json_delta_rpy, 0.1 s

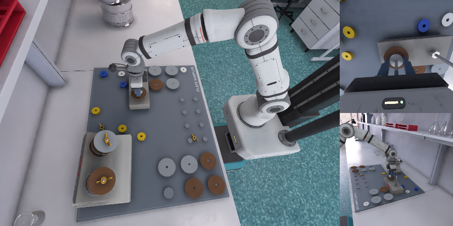R 650 -140 100, 0 -1 -100, -1 -100 1, 37. Base. Camera 618 297 710, -15 -44 -89, -99 13 10

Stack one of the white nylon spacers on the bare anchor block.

{"arm": {"position": {"x": 0.2, "y": 0.0, "z": -1.2}, "grip": 0.45}}
